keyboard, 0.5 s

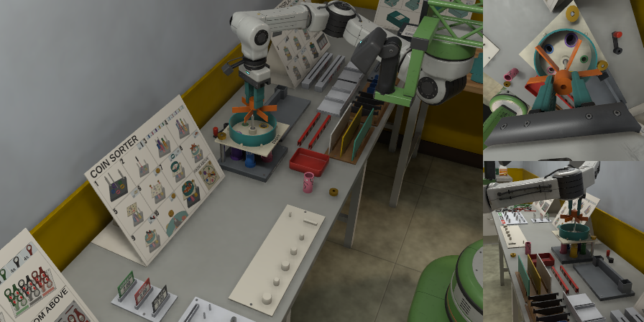R 31 868 1392, 0 100 1, -59 0 81, 30. Base. Camera 1098, -1 62 78, 100 1 0

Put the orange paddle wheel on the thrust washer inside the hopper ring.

> a4 f10 w4 x10
